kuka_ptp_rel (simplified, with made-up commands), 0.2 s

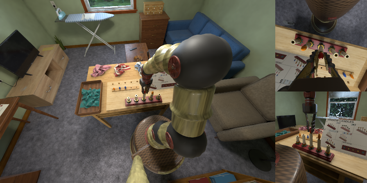R joints 15 -11 34 119 0 39 167, 392 -94 213, 0 0 -100, 3 100 0, 20. Torso joints 249. Camera 35 160 925, 46 -24 -85, -45 -89 0

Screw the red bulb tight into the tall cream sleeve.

PTP_REL {A1 0.01, A2 -0.07, A3 0.01, A4 0.05, A5 0.00, A6 -0.01, A7 -0.02}
GRIP(29.7)
